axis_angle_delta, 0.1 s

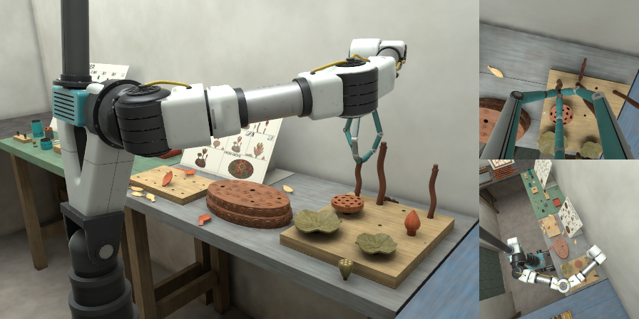R 704 -237 152, 0 0 -100, -25 -97 0, 6, tips 0 -9 198, 9 5 199, -8 5 199. Base. Camera -327 -885 543, 63 71 -31, 74 -67 -4

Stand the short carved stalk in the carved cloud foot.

position: 0.0 0.0 1.4; gripper: 3.1; thumb: 0.0 2.3 -1.0; index: -3.2 -1.8 -1.7; middle: 3.0 -1.9 -1.7
